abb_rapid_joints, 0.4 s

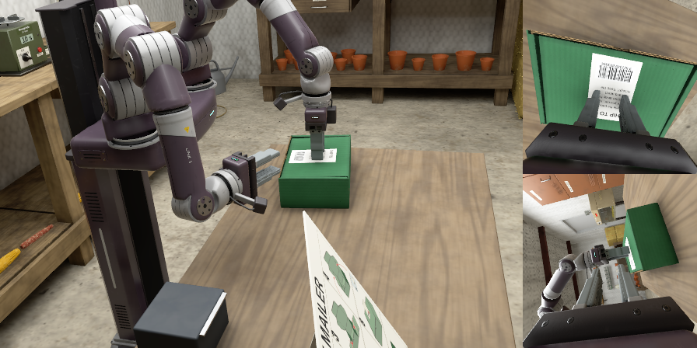R joints 44 25 63 81 -107 -92 -78, 387 -210 150, 47 88 -2, -4 0 -100, 30. L joints -28 35 18 85 0 42 32, 454 -19 92, -1 0 -100, -8 100 0, 36. Torso joints 676. Base. Camera 665 -1202 640, -26 85 -45, 96 25 -8
T_ROB_R: MoveAbsJ [44.5,24.5,63.4,81.2,-106.5,-92.0,-77.9], vmax, fine, tool0;
T_ROB_R: g_MoveTo 30.2;
T_ROB_L: MoveAbsJ [-27.7,35.4,18.2,84.8,0.4,41.9,32.2], vmax, fine, tool0;
T_ROB_L: g_MoveTo 36.0;
Set_torso [675.9];
Set_base [0.0,0.0,0.0];

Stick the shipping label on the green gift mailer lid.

T_ROB_R: MoveAbsJ [45.3,24.5,62.1,80.6,-107.4,-92.3,-75.9], vmax, fine, tool0;
T_ROB_L: MoveAbsJ [-29.5,30.8,19.9,89.9,0.5,39.9,33.9], vmax, fine, tool0;
